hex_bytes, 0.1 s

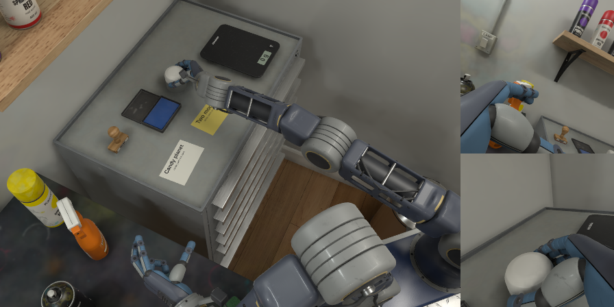R -167 929 842, -82 54 19, 23 0 97, 58, tips 13 4 105, 18 74 106, 3 74 105, -10 72 102. L -129 764 263, -2 13 99, 98 20 -1, 81, tips 13 11 103, 20 -89 104, 5 -89 105, -9 -34 55. Camera 974, 0 85 52, 100 0 0

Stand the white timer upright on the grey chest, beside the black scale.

80080080080080080084E81A8997A88007937E98007D17F38007DE800800800800800800800000800800800800800800800800800800800800
